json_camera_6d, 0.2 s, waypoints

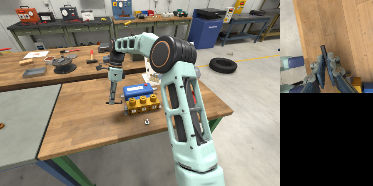R -153 41 677, -17 93 31, -30 -35 89, 8. Base. Camera 1486, 0 -76 -65
{"arm": {"position": [-0.153, 0.041, 0.677], "rotation": [-0.938, -0.062, -0.341, -0.300, -0.350, 0.887], "gripper": 0.008}, "base": [0.000, 0.000, 0.000]}

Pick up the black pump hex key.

{"arm": {"position": [-0.127, 0.009, 0.668], "rotation": [-0.941, -0.268, -0.205, -0.144, -0.231, 0.962], "gripper": 0.000}, "base": [0.000, 0.000, 0.000]}
